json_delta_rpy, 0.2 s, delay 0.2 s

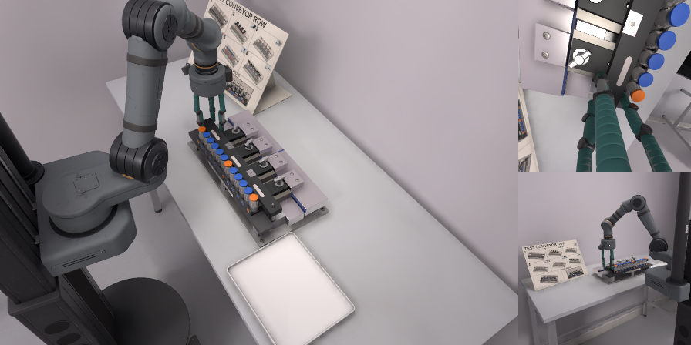R 454 237 919, -1 -2 -100, -38 -93 3, 52. Base. Camera 209 -660 1746, 27 60 -75, 92 -40 1

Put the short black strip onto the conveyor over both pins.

{"arm": {"grip": 0.52}}
